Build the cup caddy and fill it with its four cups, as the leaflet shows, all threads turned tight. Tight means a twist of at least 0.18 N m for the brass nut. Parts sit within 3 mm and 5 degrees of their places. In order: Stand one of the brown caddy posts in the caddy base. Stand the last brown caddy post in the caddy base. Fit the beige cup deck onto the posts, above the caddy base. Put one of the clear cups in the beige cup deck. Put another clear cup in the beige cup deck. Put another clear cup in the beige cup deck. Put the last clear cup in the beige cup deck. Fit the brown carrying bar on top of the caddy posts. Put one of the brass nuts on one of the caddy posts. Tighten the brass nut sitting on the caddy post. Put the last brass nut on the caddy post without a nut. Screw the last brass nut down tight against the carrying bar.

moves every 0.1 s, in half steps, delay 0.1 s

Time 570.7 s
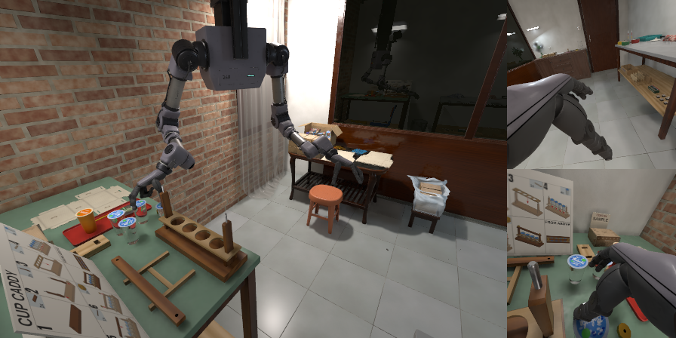C524 R394614439503591459405490471081t515499624i525595625m505595625r489540566l473537559e388558542 L603623492500587451411523540096t515512623i526395624m505394625r484394622l460398603e535568590

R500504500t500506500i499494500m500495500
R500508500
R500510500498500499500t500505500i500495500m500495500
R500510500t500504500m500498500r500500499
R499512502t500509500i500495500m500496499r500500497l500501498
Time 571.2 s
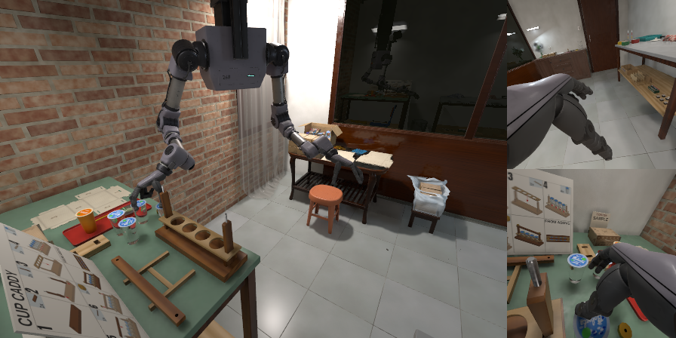C524 R394615439503591458405490471070t516504624i524589625m505590625r489540566l473537559e388559542 L603623492500587451411523540096t515512623i526395624m505394625r484394622l460398603e535568590

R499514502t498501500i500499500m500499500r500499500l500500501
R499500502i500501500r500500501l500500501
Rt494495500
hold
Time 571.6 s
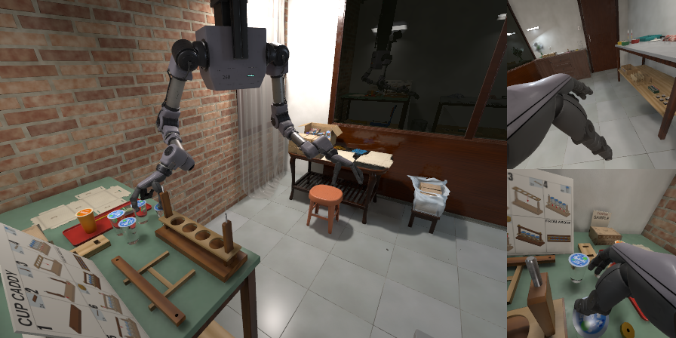C524 R394615439504591458405491471064t518508624i524587625m505588625r489540566l473538559e388558542 L603623492500587451411523540096t515512623i526395624m505394625r484394622l460398603e535568590

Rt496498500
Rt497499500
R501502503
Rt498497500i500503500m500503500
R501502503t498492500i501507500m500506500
